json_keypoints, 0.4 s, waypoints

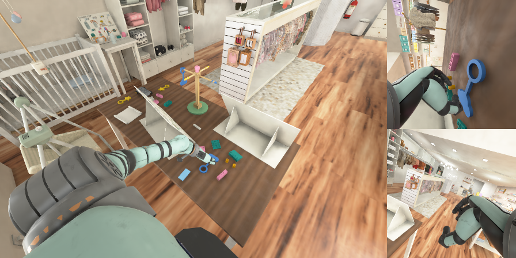R 481 -235 440, 37 45 -81, 92 -7 38, 22, tips 13 15 90, 14 63 91, 6 36 62. L 468 316 35, 61 -3 -80, -5 100 -8, 14, tips 14 -20 90, 14 -58 91, 5 -37 63. Base. Head 42 44. Camera 74 55 749, 51 48 -72, 67 -74 -3
{"right": {"points": [436.1, -289.1, 537.5, 461.3, -233.7, 432.0, 499.9, -236.5, 448.1], "thumb": [13.4, 15.4, 90.4], "index": [13.6, 63.4, 91.2], "middle": [5.5, 36.5, 61.9]}, "left": {"points": [395.5, 319.3, 130.9, 467.3, 333.0, 34.2, 469.1, 298.7, 36.8], "thumb": [13.8, -20.4, 90.4], "index": [14.2, -58.4, 91.3], "middle": [5.1, -36.5, 62.7]}, "base": [0.0, 0.0, 0.000], "head": [0.733, 0.766]}

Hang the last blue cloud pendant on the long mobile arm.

{"right": {"points": [436.3, -289.1, 537.4, 461.2, -233.7, 431.8, 500.5, -236.6, 448.1], "thumb": [13.4, 15.2, 90.4], "index": [13.6, 63.5, 91.2], "middle": [5.5, 36.5, 61.6]}, "left": {"points": [396.4, 319.3, 95.9, 468.1, 334.4, -0.7, 469.9, 299.7, 1.5], "thumb": [13.8, -20.3, 90.4], "index": [14.0, -57.8, 91.5], "middle": [4.4, -36.5, 62.3]}, "base": [-0.1, -0.1, 0.000], "head": [0.731, 0.767]}
